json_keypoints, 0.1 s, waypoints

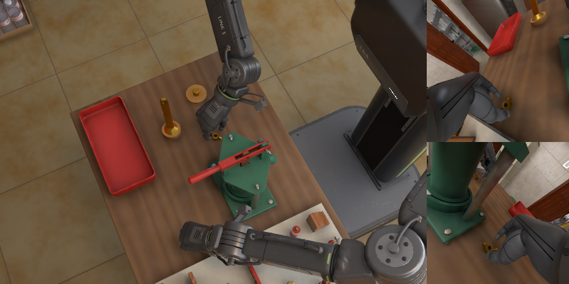R 475 -113 36, 0 2 -100, 97 25 0, 17, tips 13 18 105, 13 58 106, 6 38 54, -9 36 48, -18 34 43. L 626 111 32, 0 0 -100, -71 70 0, 18, tips 14 -18 105, 12 -58 106, 5 -38 56, -8 -35 50, -18 -34 45. Base. Camera 664 347 1148, -14 -36 -92, -90 43 -3
{"right": {"points": [475.7, -115.0, 155.7, 457.4, -117.8, 35.7, 493.5, -108.4, 35.7], "thumb": [12.7, 18.2, 104.6], "index": [12.6, 57.9, 105.9], "middle": [5.6, 38.2, 53.8], "ring": [-8.8, 35.6, 48.5], "little": [-18.2, 34.2, 43.3]}, "left": {"points": [625.5, 110.9, 151.8, 612.2, 124.0, 31.8, 638.8, 97.5, 31.9], "thumb": [13.6, -17.7, 104.8], "index": [12.5, -58.2, 105.9], "middle": [5.5, -37.6, 55.6], "ring": [-8.4, -35.3, 49.5], "little": [-18.0, -34.0, 44.9]}, "base": [0.0, 0.0, 0.000]}

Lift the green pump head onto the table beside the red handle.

{"right": {"points": [473.1, -129.4, 232.2, 447.6, -109.6, 114.1, 494.7, -101.2, 115.1], "thumb": [13.0, 12.5, 104.5], "index": [12.6, 66.9, 104.9], "middle": [5.6, 36.9, 61.0], "ring": [-7.8, 33.6, 53.9], "little": [-18.1, 32.6, 49.3]}, "left": {"points": [622.3, 124.4, 202.1, 599.4, 122.5, 82.2, 635.6, 96.0, 84.1], "thumb": [12.6, -13.7, 104.8], "index": [12.1, -64.4, 105.1], "middle": [5.5, -36.5, 61.7], "ring": [-8.4, -34.3, 54.5], "little": [-17.0, -32.0, 47.9]}, "base": [0.1, 0.2, 0.001]}
